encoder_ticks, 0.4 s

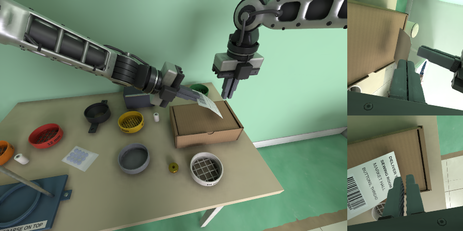R joints 115 31 -117 88 -67 79 39, 490 -155 152, 0 0 -100, 19 -98 0, 6. L joints 119 21 -139 102 53 20 -38, 470 -53 157, 16 -87 -47, 9 -46 88, 0. Torso joints 351. Base. Head 1 45. Camera 121 2 426, 70 1 -71, 2 -100 0
3361,2402,721,3051,1281,2944,2490,6,3406,2285,465,3205,2647,2273,1615,0,351,0,0,2048,2061,2562

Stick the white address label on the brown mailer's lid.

3361,2402,721,3051,1281,2944,2490,8,3380,2290,479,3204,2647,2258,1598,0,350,0,0,2048,2063,2561
